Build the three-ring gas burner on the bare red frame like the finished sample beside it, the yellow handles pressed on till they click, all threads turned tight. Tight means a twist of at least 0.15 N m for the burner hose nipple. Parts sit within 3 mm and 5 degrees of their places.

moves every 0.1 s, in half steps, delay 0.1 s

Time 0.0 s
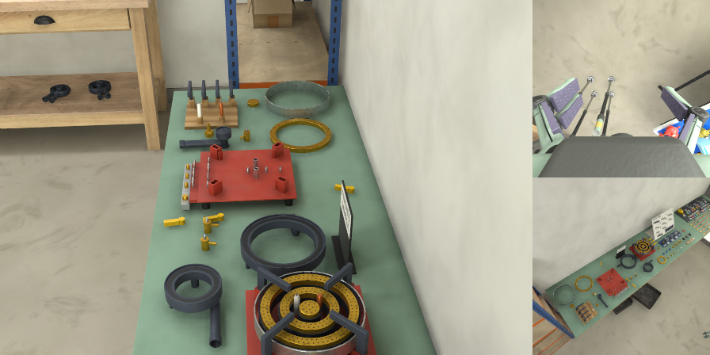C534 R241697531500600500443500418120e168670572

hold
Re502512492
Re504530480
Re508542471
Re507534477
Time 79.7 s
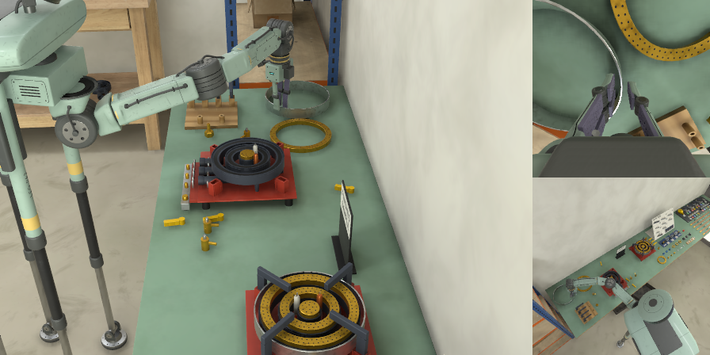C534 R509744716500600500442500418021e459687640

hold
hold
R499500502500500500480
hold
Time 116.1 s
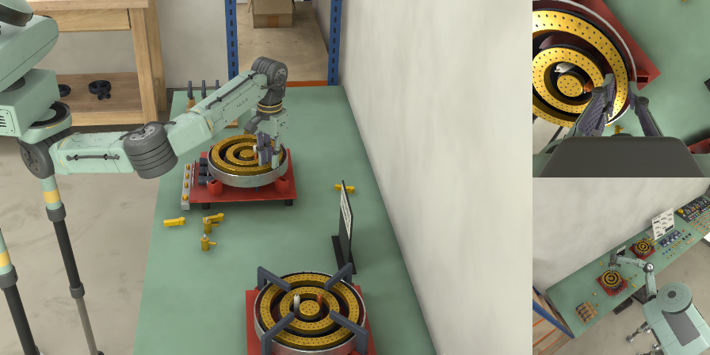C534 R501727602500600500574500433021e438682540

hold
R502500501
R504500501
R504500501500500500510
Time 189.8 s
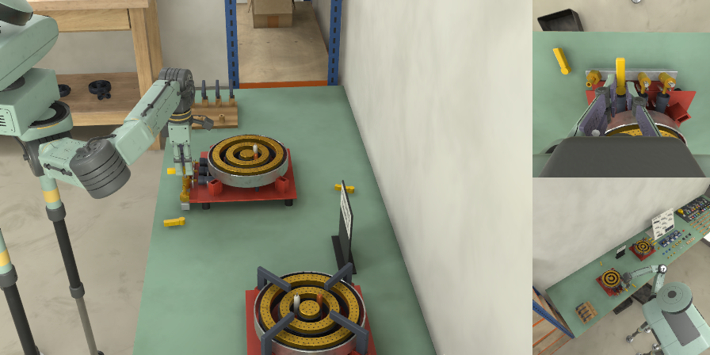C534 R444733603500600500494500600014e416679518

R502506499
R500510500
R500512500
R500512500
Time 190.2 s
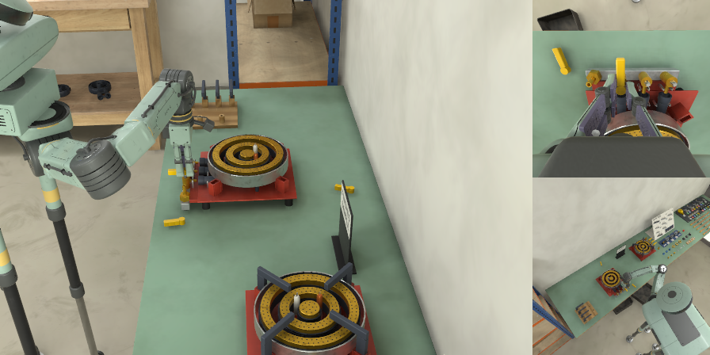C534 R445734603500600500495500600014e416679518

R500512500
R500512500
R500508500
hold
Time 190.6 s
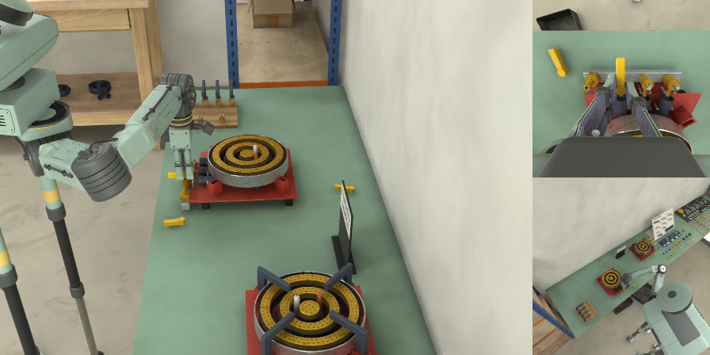C534 R445736603500600500495500600014e417680517

R500498500
hold
hold
hold
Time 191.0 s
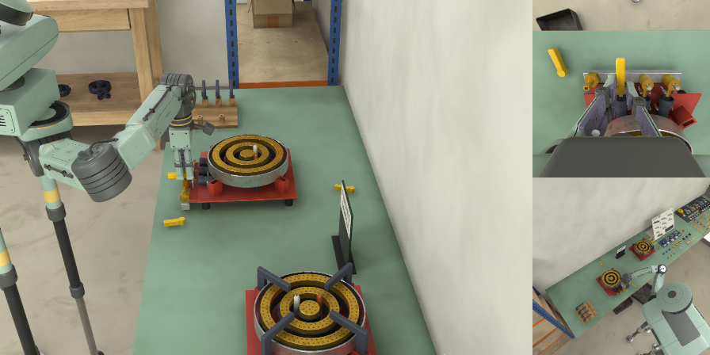C534 R445736603500600500495500600014e417680517

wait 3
R500506500
R500510500
R500512500
R500516500
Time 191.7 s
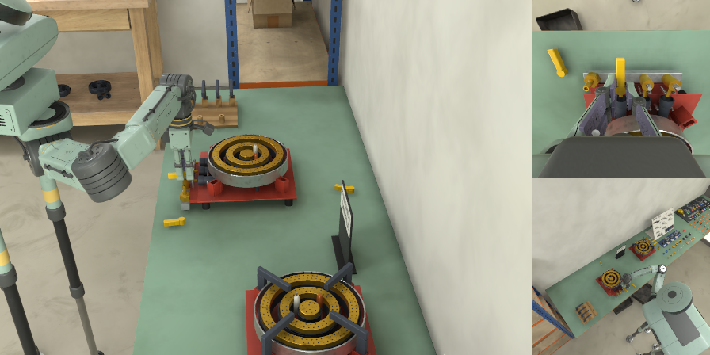C534 R445736603501600500495500600014e417681517

R500520500
R500524500
R502526499
R502526499
hold
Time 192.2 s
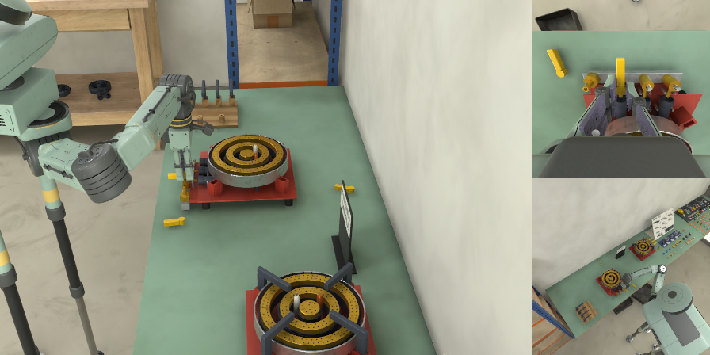C534 R444737603501600500495500600014e417681517

hold
R502514499
R502504499499500502510
R502502499
R500500500
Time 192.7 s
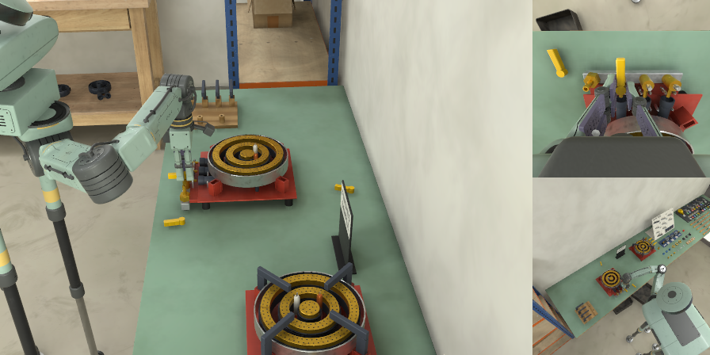C534 R445737603500600500495500600017e417682517

hold
hold
hold
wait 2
R500490500
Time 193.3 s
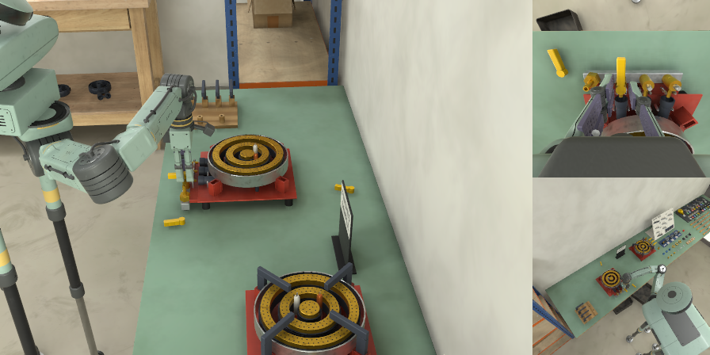C534 R445737603500600500495500600024e417682517

R501478498500500500506e494486500
R502470494e488484497
R501470484500498500500
R499482452500494500500
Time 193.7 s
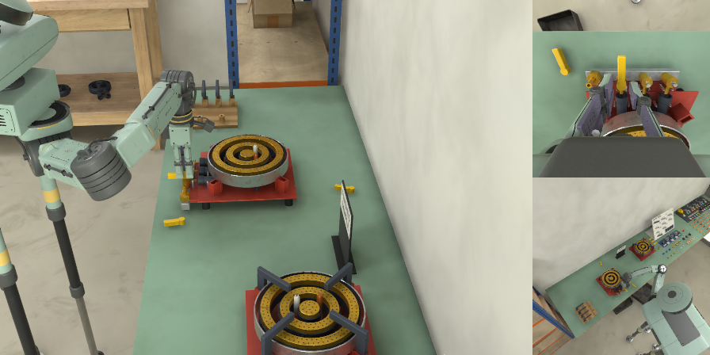C534 R445733603500600500495500600029e416679517

R498494420500490500500e438530448
R497506395500486500500e418544438
R498514385500486500500e409548442
R500534400500488500500e407526454
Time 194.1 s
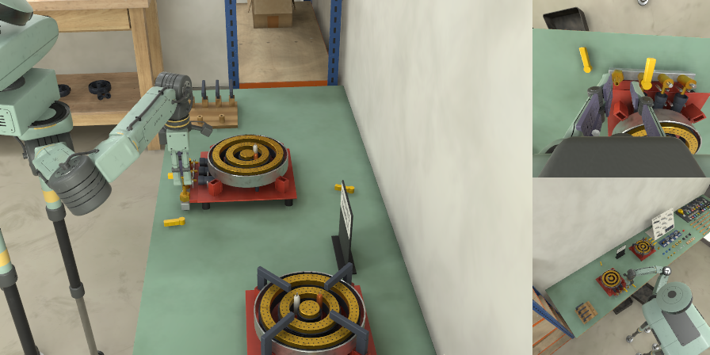C534 R445731588500600500489500599030e405685508

R500550427500490500500e425514470
R499558462e461518484
R498558485e484526489
R501540498
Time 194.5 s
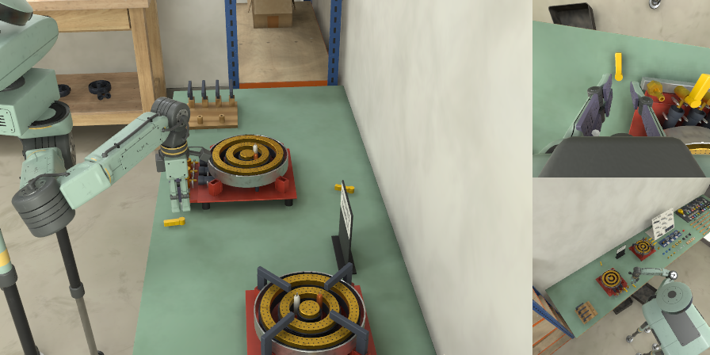C534 R445740572500600501482499598030e390691501

R500520500
R500510500
hold
hold
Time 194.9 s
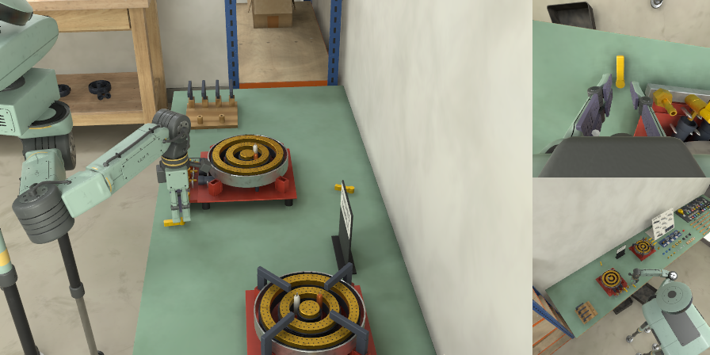C534 R444746572500600501482500598030e390693500

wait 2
R500504500
R500510500498500499500
R500520500
R500526500
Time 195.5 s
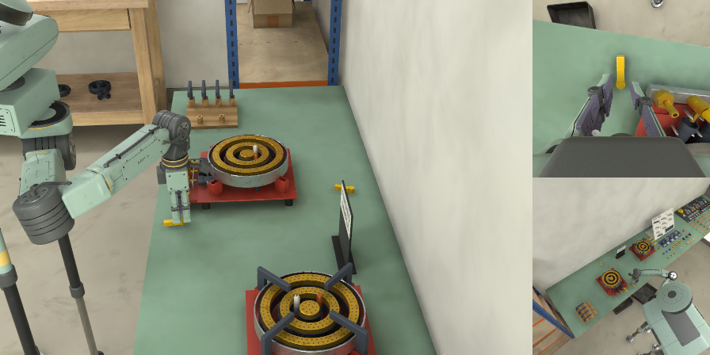C534 R445747572500600500482500598030e390694500

R500522500
R500514500
hold
hold
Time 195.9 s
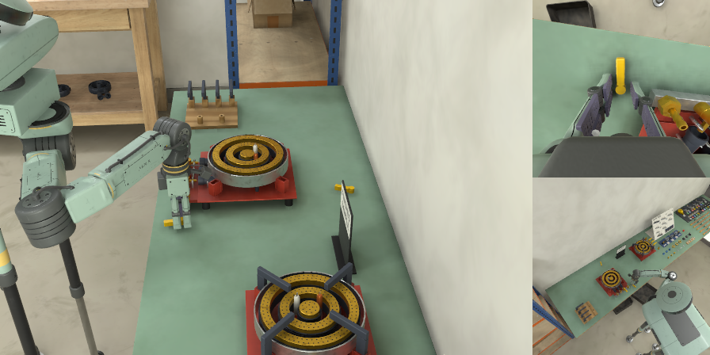C534 R445751572500600500482500598030e390696500

R500502500500500500471
hold
hold
hold
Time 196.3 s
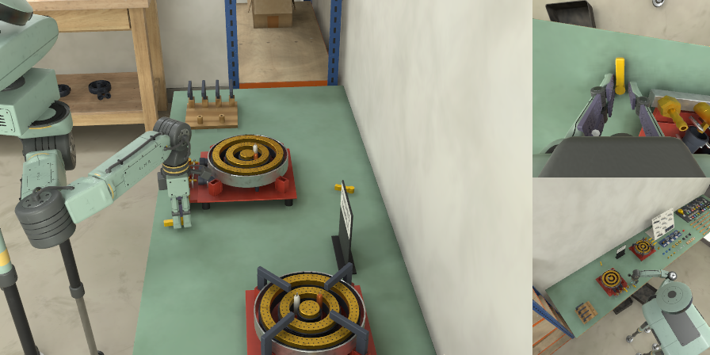C534 R445751572500600500482500598019e390696500

hold
hold
hold
hold
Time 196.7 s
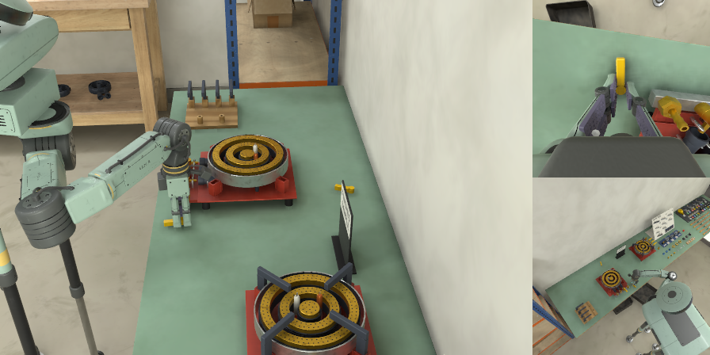C534 R445751572500600500482500598014e390696500

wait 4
R500502500
hold
hold
R500494500
R500480500
R499450504e499470504
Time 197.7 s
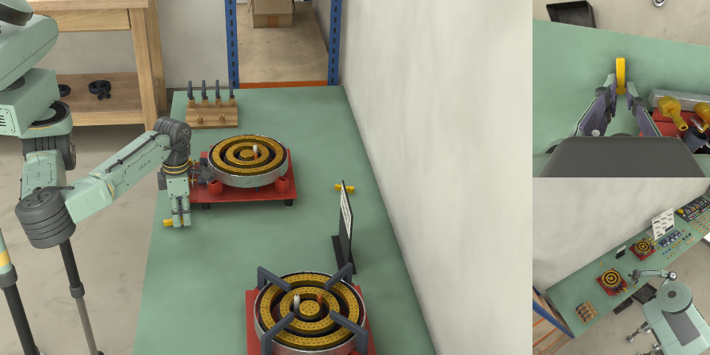C534 R445750572500600500482500598014e390696500

R500426513e509456511
R500414542500504500500e533440524
R499420575499506502500e560436536
R500444606499508502500e585436552
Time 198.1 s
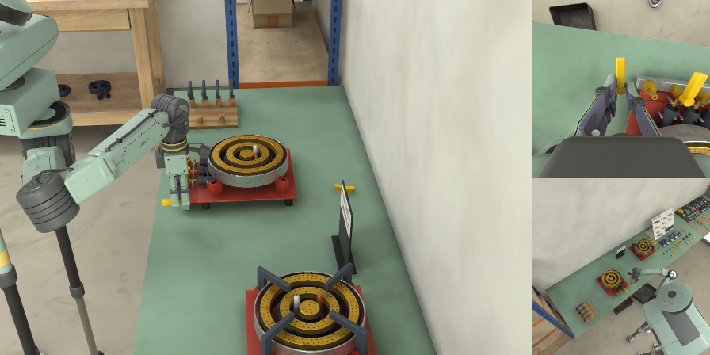C534 R444735577501600500483501599014e392688502

R500470629501510502500e599438569
R500492634502512501500e605460577
R499498625502512499500e607492577
R499504596502508501500
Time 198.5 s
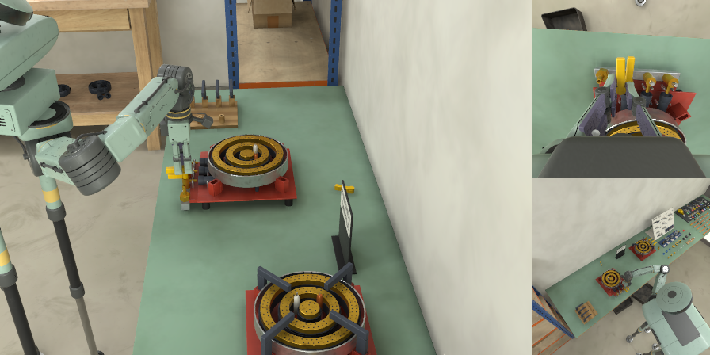C534 R444729603500600499491501600014e412675516

R500508563502506501500
R500514529
R499518510
hold
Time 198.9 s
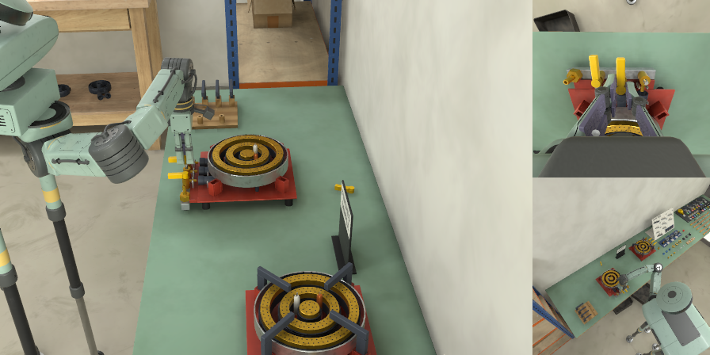C534 R444731614500600500494500600014e424675526

R500506500
hold
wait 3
R502502501501500498500
R502506501
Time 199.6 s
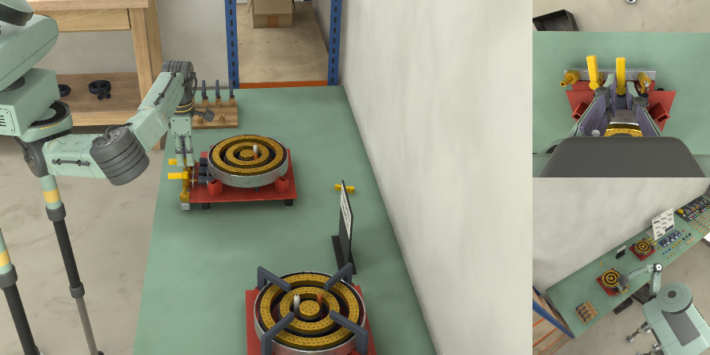C534 R444733614500600500494500600014e425676526

R502510501501500498500
R500512500
R500512500
R500512500e498498499
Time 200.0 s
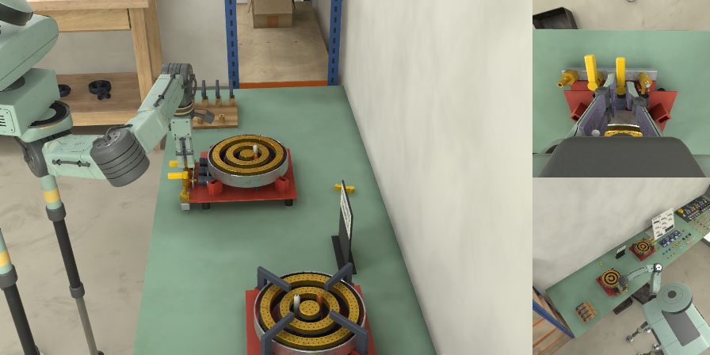C534 R444734614501600500494500600014e425677526

R500510500
R500508500
hold
R500500500
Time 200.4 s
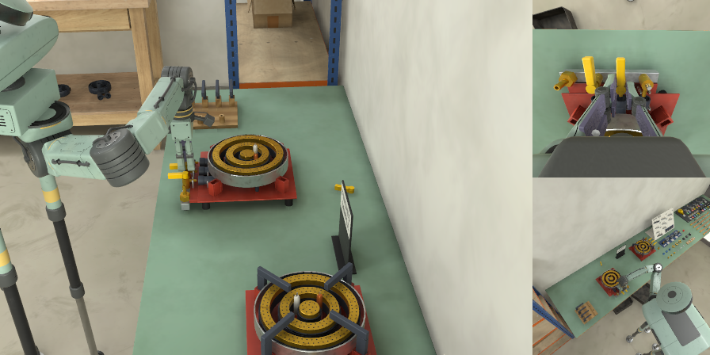C534 R444736614501600500494500600014e425677526

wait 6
R500502500
R500506500
R500512500
R500516500
R500520500
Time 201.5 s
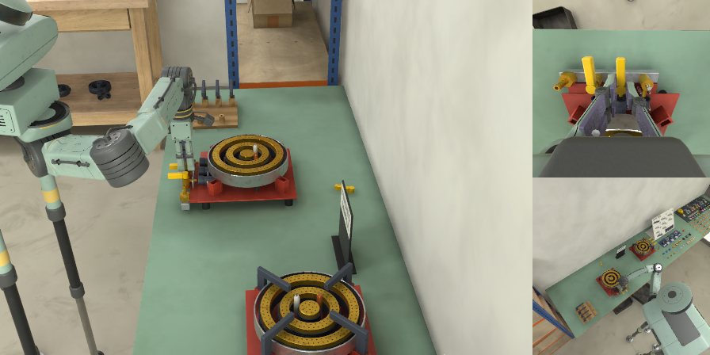C534 R444736614501600500494500600014e425677526

R500524500
R500526500
R502526501
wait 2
R502514501
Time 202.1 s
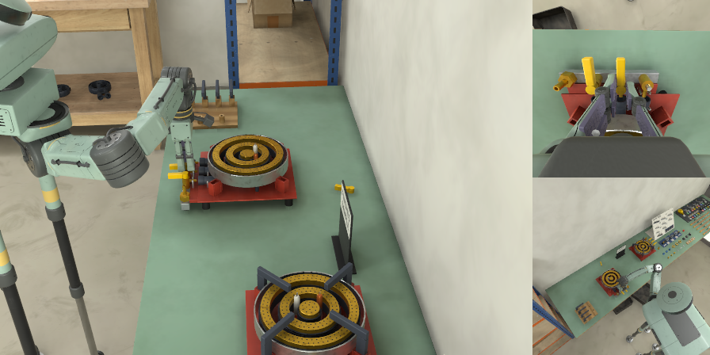C534 R444737614501600500494500600014e425678526

R502502501500500500510
R502500501
hold
hold
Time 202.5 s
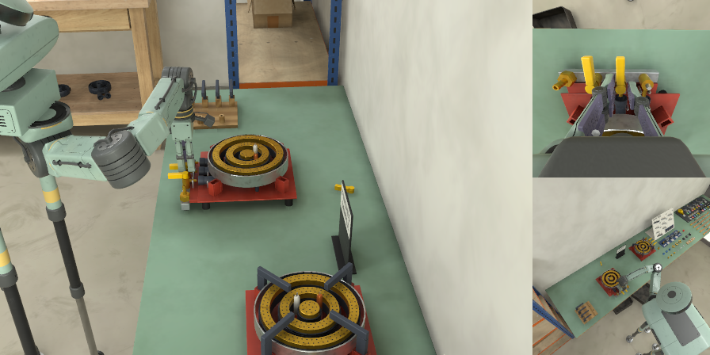C534 R444737614501600500494500600024e425678526

hold
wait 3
R500490500
R500476500500502500504e494484505
R500448508500504500500e501482511
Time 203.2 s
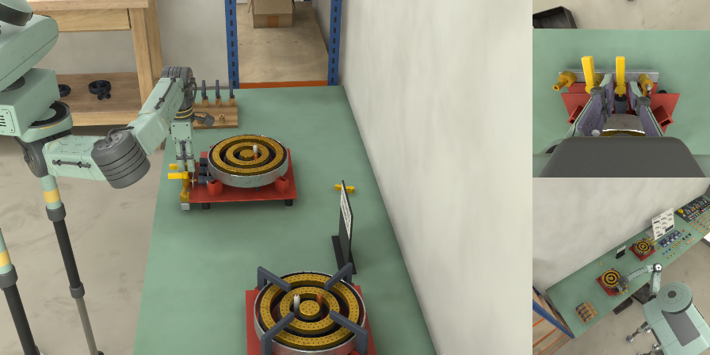C534 R444736614501600500494500600024e425678526

R498430520500508500500e519494522
R496432549499520502500
R495448580499532502500e549474575
R493470608499544502500e568486601
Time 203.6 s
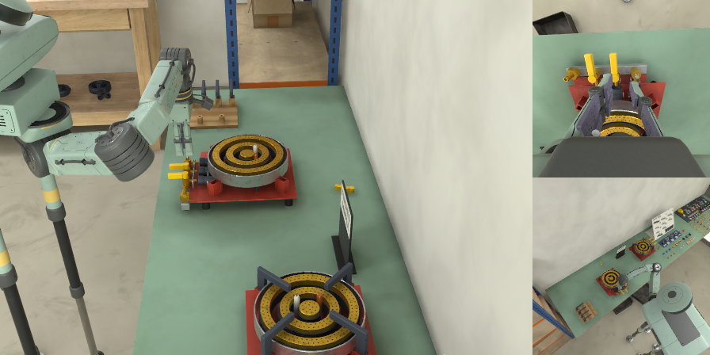C534 R444724619501600500502500600028e428674531

R491490624501552502500e574500618
R491502631501554502500e568508624
R490502633501554502500e552502628
R490500635502554501500e543508629
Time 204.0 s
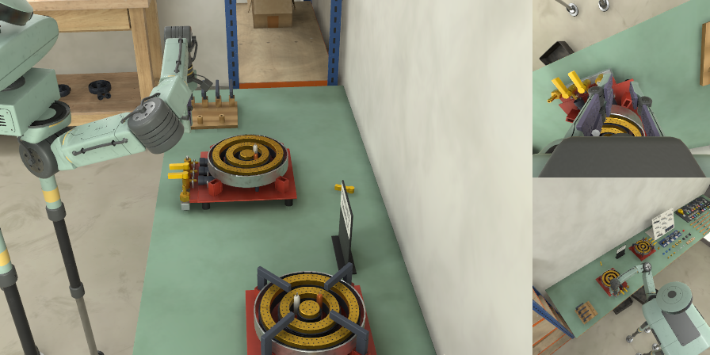C534 R442720643499600500535500594028e442673554

R489500636502556501500e531504630
R490502635504556501500
R491502631504556501500e508508623
R491500631504554499500e499512623
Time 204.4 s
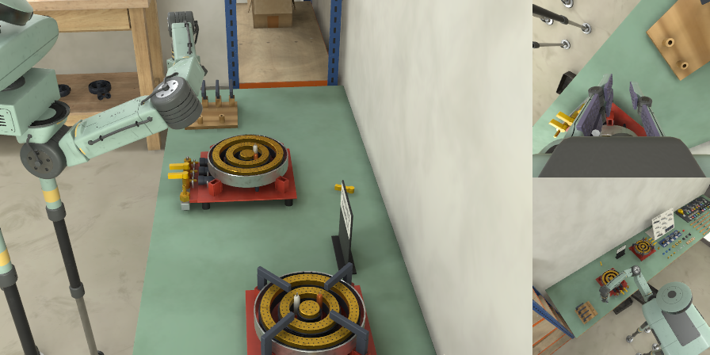C534 R439720671498600501569501573028e448673582

R492502633504554501500e487504623
R492502633504556499500e475494622
R493502631504556499500e466494617
R492500627504552499500e458500615
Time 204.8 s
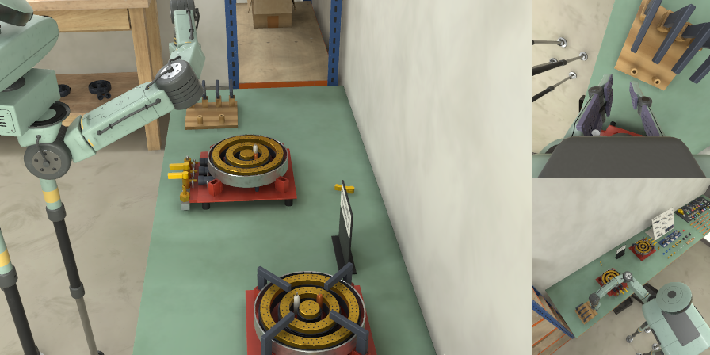C534 R437720698498600503591501541028e445674608

R495500611504546499500e458506602
R497504580502534499500e464506573
R499508552502522499500
R501514523
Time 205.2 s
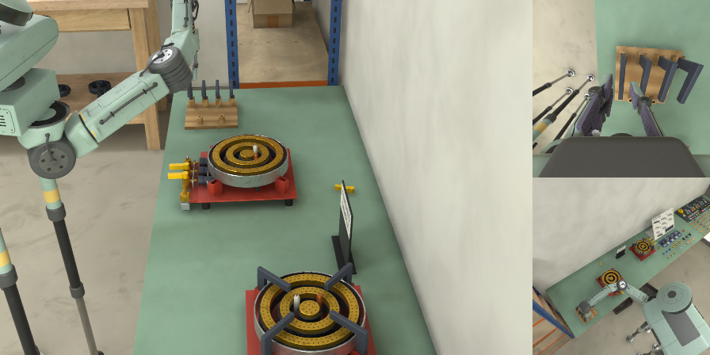C534 R435720721498600504600501510028e436674629

R502516507
R502512499502500499500
R502506499
hold
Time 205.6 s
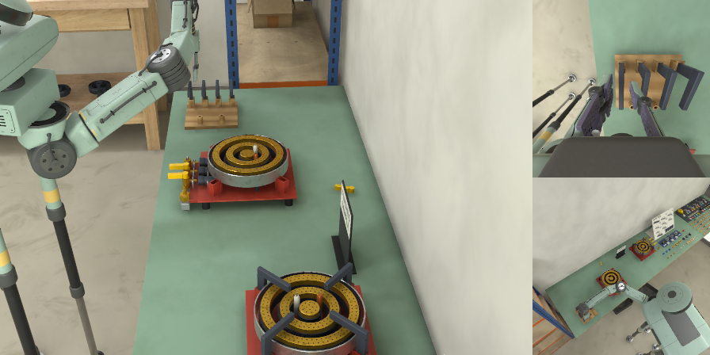C534 R435723724499600505600500505028e436676631

hold
hold
R500504500
R499508502
R499518502
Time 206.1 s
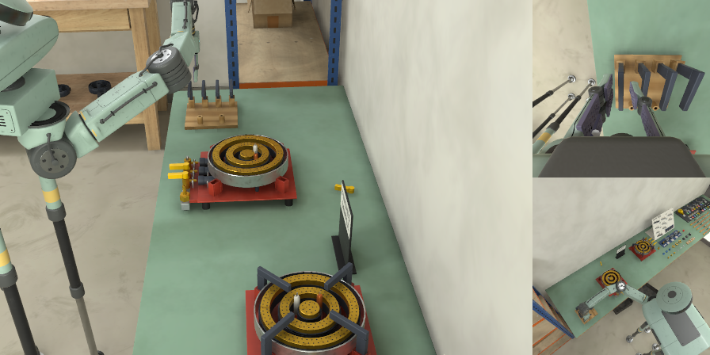C534 R435723724500600506600500506028e436676631

R499526502
R500530500
R500530500
R500522500
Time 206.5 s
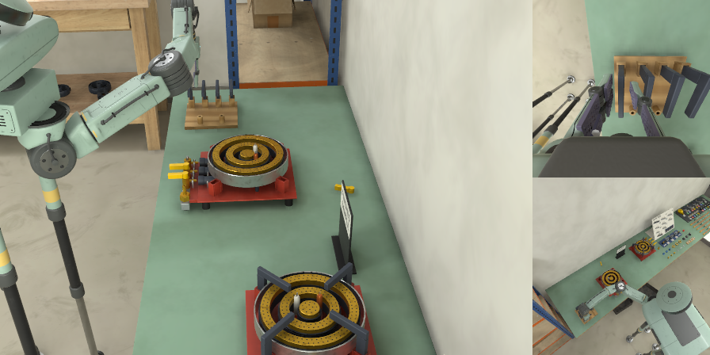C534 R435728724499600506600500506028e437678631

R502512501
R501504498
hold
R500500500
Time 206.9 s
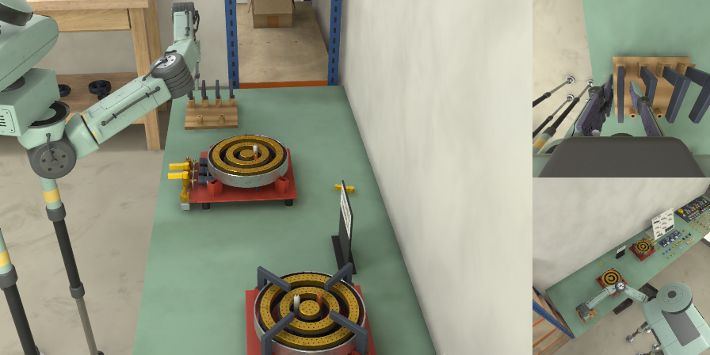C534 R435731724500600506600500505028e438680631

R500500500498500499472
R500500500
R500500500500500500500
hold
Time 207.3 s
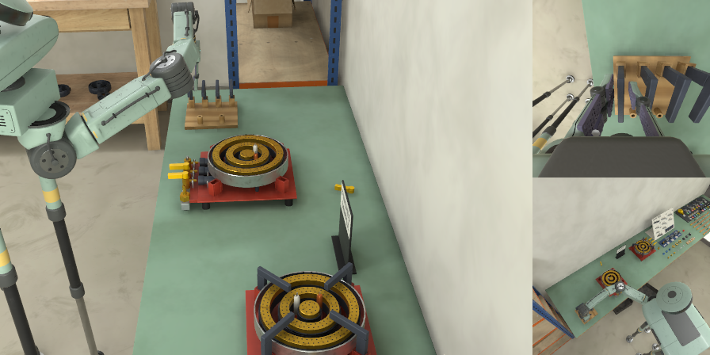C534 R435731724500600505600500505021e438680631

hold
hold
hold
hold
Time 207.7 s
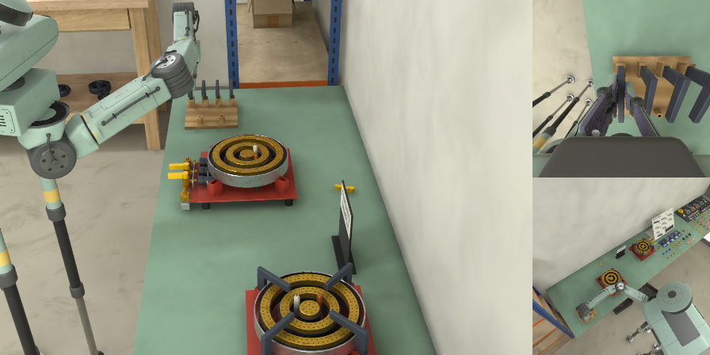C534 R435731724500600505600500505010e438680631

hold
hold
R500492500
R500482500
R500458500e489476503
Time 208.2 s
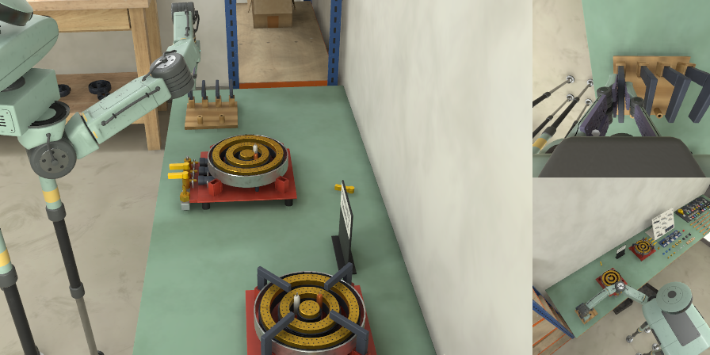C534 R435731724500600505600500505010e438680631

R501436498500502500500e483464501
R505414489500506500500
R514406475500514500500
R531410444498530499500
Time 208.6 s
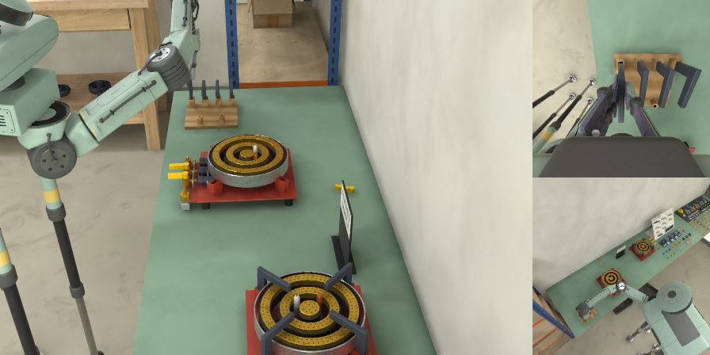C534 R436719723500600505600500504010e435674631

R548418416498544499500e520470433
R560444395498554499500e532480411
R565468384498562501500
R566488380498564501500e537500394
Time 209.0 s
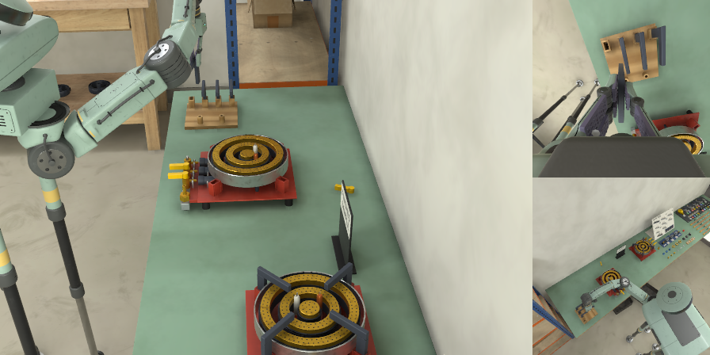C534 R444703708502600505597500476010e438667619

R566496382498562501500
R568500380498564501500
R567500378498564501500
R566500380498564501500e499490398
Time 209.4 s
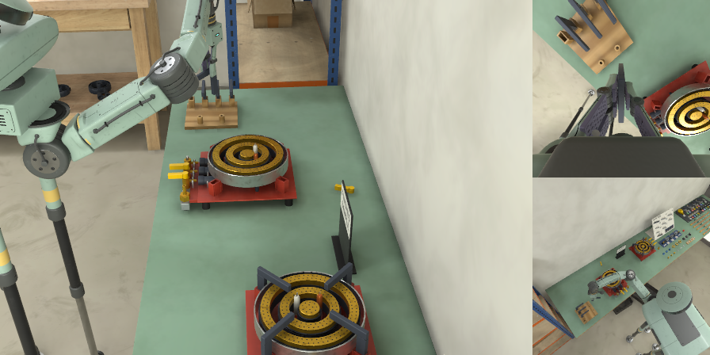C534 R458701684503600503577500436010e445667597

R566500382498564501500e491488404
R565498384499562502500e487490411
R564500381499562502500e484494414
R564498381499562502500e481494422
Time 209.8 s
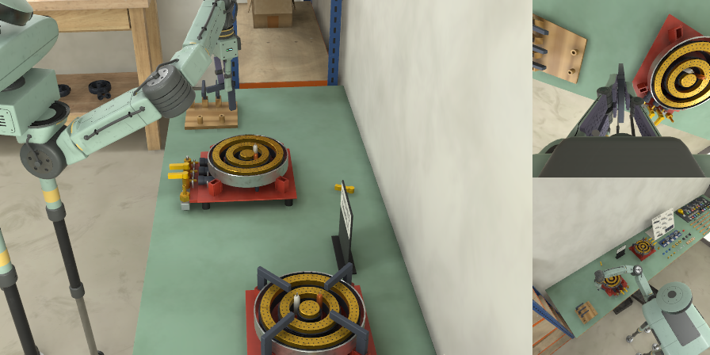C534 R472701659503600501540500409010e444665576

R565498384498562501500e480494432
R568498382498564501500e477496435
R565500384499562502500e479498444
R563500383499562502500e479498450
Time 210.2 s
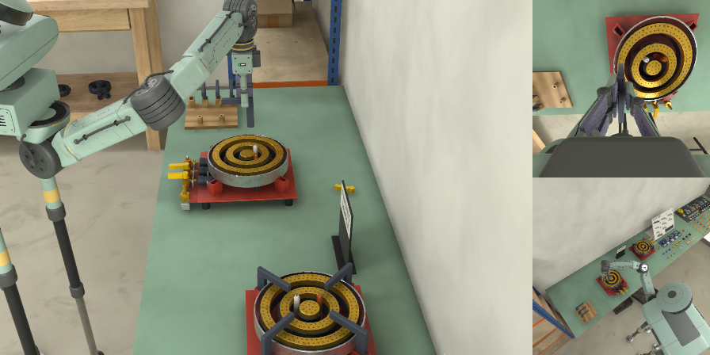C534 R486701635501600500496500400010e440665561

R564498381500562500500e481498457
R563500383500562500500e483500464
R558504396500556500500e489504474
R548518416500544500500e494510477
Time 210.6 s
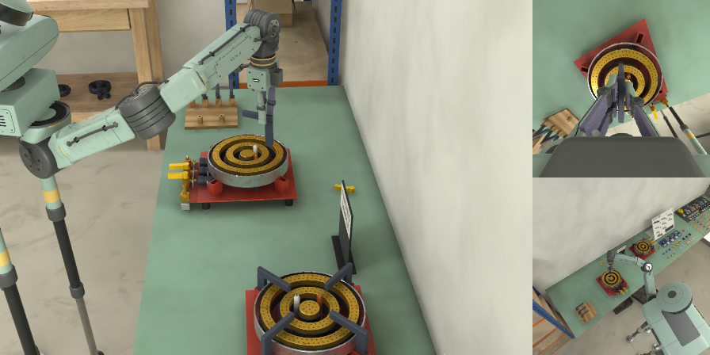C534 R499701611500600500454500411010e436665551

R531534444500530500500e500516479
R516550473e502520480
R505558491498506499500e503522482
R500546500e501518488
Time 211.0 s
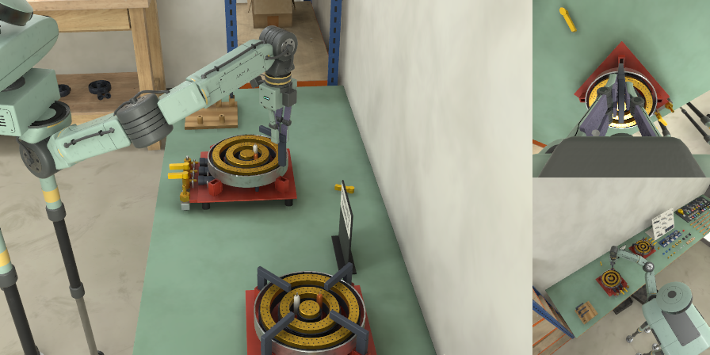C534 R507708598500600500434500425010e435668547

R500526500500500500500e502512492
R499508502e501504496
R499502502
hold
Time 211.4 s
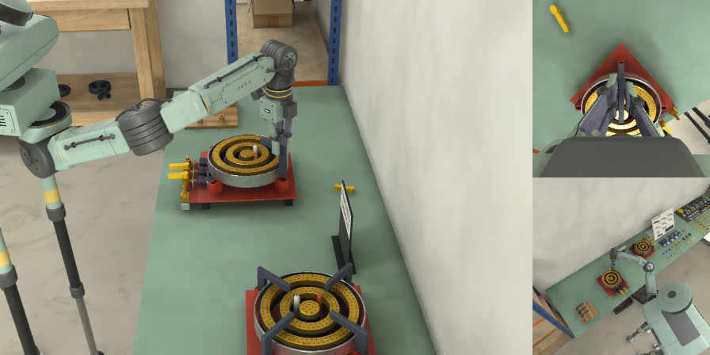C534 R507715598500600500433500426010e436671545

hold
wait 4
R498496499
hold
hold
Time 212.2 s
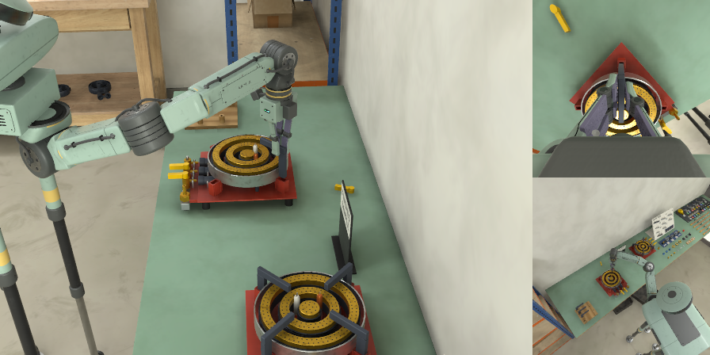C534 R507715598500600500433500426010e436671545

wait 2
R500500500
R500502500499500502500
R500506500
R500510500
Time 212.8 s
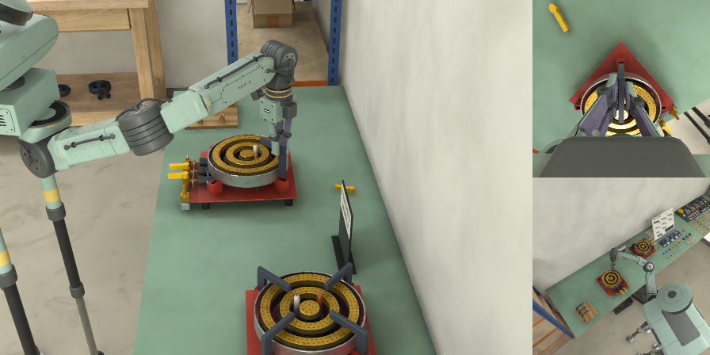C534 R507715598499600500433499426010e436671545

R500512500
R500510500
R500510500
R500510500
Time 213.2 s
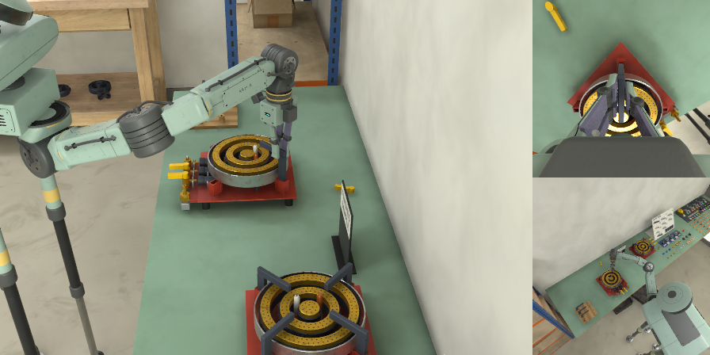C534 R507717598499600500433499425010e436672544

R500510500
R500510500
R500510500
R500510500
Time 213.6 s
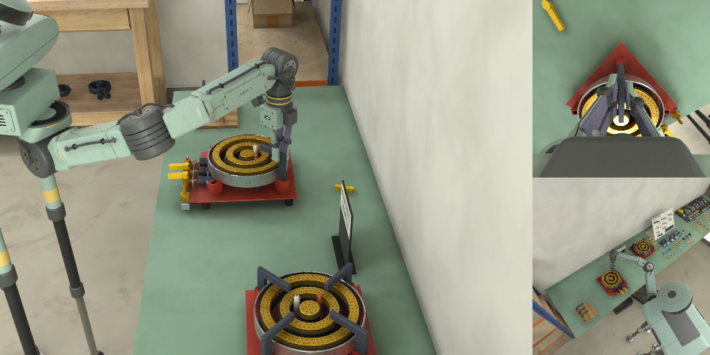C534 R507720598499600500433499426010e437673544

R500510500
R500510500
R500510500
R500510500
